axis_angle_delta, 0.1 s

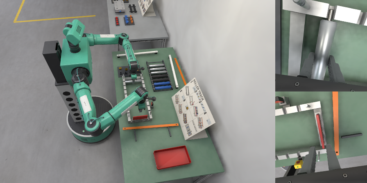R 489 -479 192, 0 0 -100, -2 -100 0, 22. L 507 -69 45, 0 1 -100, -3 -100 -1, 29. Base. Camera 305 -1172 1350, 13 59 -80, 98 -18 3

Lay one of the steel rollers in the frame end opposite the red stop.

right position: 0.0 0.0 0.0; rotation: -0.77 0.15 0.62 0.1
left position: 0.0 0.1 0.0; rotation: -0.72 -0.69 0.00 0.4; gripper: 4.4
